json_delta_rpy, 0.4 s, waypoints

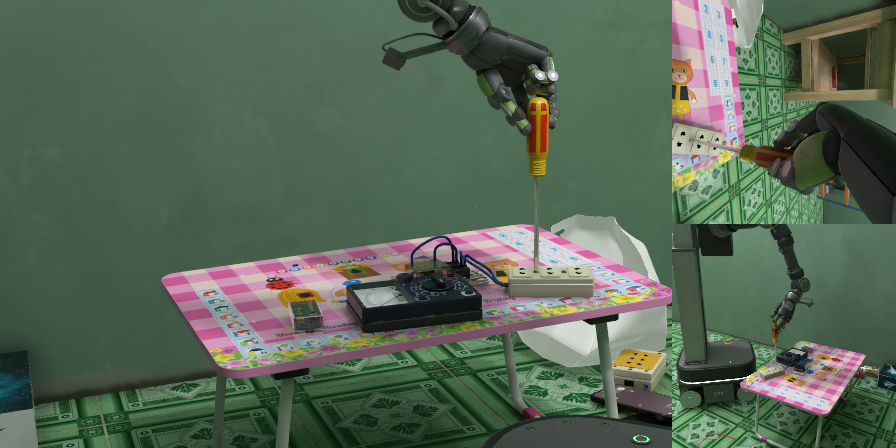R 276 -419 515, -50 24 -83, -31 -95 -8, 16, tips 16 36 112, 25 66 113, 2 69 115, -12 46 59, -26 43 54. Camera -175 918 766, 47 -85 -26, -88 -47 -5

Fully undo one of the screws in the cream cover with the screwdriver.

{"arm": {"position": {"x": -0.3, "y": -0.1, "z": -3.3}, "rotation": {"roll": 0.0, "pitch": -0.1, "yaw": 0.3}, "grip": 0.01, "thumb": {"thumb_x": 7.0, "thumb_y": 33.3, "thumb_z": -18.7}, "index": {"index_x": -2.0, "index_y": -16.1, "index_z": -4.7}, "middle": {"middle_x": 3.5, "middle_y": -21.5, "middle_z": -10.2}, "ring": {"ring_x": 0.0, "ring_y": 0.0, "ring_z": 0.6}, "little": {"little_x": 0.1, "little_y": 0.1, "little_z": 0.0}}}
